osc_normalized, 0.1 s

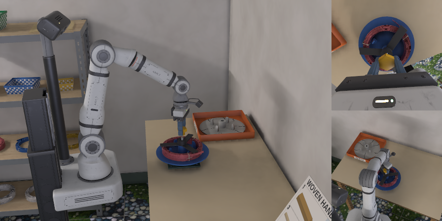R 473 0 157, 0 -1 -100, -51 -86 1, 38. Base. Camera 45 -1660 1002, 19 90 -40, 97 -23 -4

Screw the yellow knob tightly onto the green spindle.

[0.003, -0.003, -0.006, 0.006, -0.004, 0.003, 1.00, 0.000, 0.000, 0.000]
